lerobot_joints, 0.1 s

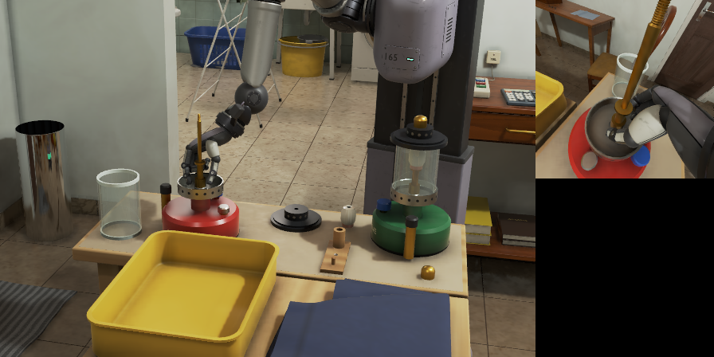R joints 125 10 -4 108 42 31 34, 540 -276 123, 50 21 -84, 22 -97 -12, 18, tips 13 18 104, 13 61 106, 5 36 62, -9 33 56. Torso joints 824. Base. Camera 1799 522 720, -83 -42 -37, -46 89 2
{"j1.pos": 124.5, "j2.pos": 10.5, "j3.pos": -4.0, "j4.pos": 108.2, "j5.pos": 41.6, "j6.pos": 30.8, "j7.pos": 33.9, "grip.pos": 23, "thumb_x.pos": 12.9, "thumb_y.pos": 17.9, "thumb_z.pos": 104.4, "index_x.pos": 12.9, "index_y.pos": 61.3, "index_z.pos": 105.6, "middle_x.pos": 5.4, "middle_y.pos": 36.2, "middle_z.pos": 62.1, "ring_x.pos": -8.6, "ring_y.pos": 33.5, "ring_z.pos": 55.6, "t1.pos": 824.0, "forward.pos": 0.0, "left.pos": 0.0, "turn_left.pos": 0.0}

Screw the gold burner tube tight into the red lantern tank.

{"j1.pos": 124.8, "j2.pos": 18.0, "j3.pos": 1.0, "j4.pos": 108.2, "j5.pos": 44.3, "j6.pos": 35.7, "j7.pos": 24.1, "grip.pos": 23, "thumb_x.pos": 13.0, "thumb_y.pos": 17.8, "thumb_z.pos": 104.4, "index_x.pos": 12.8, "index_y.pos": 61.6, "index_z.pos": 105.6, "middle_x.pos": 5.2, "middle_y.pos": 36.1, "middle_z.pos": 62.0, "ring_x.pos": -8.7, "ring_y.pos": 33.5, "ring_z.pos": 55.7, "t1.pos": 823.4, "forward.pos": 0.0, "left.pos": 0.1, "turn_left.pos": 0.0}
